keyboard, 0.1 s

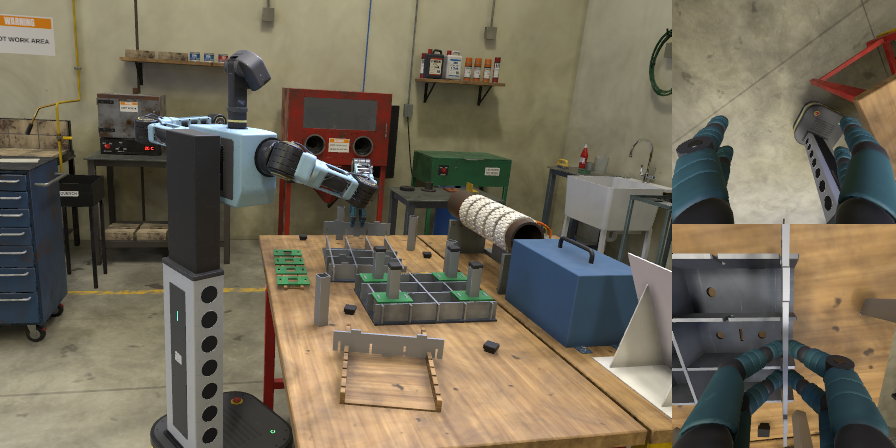R 109 506 1960, 0 100 3, -9 -3 100, 0, tips 19 -6 130, 19 8 131, -19 8 130, -19 -6 130. L -490 387 2218, 0 100 0, 92 0 -40, 112, tips 19 66 131, 19 -66 131, -19 -66 131, -19 66 131. Base. Camera 619, 1 25 97, 100 -6 0

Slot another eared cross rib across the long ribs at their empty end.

R> f4
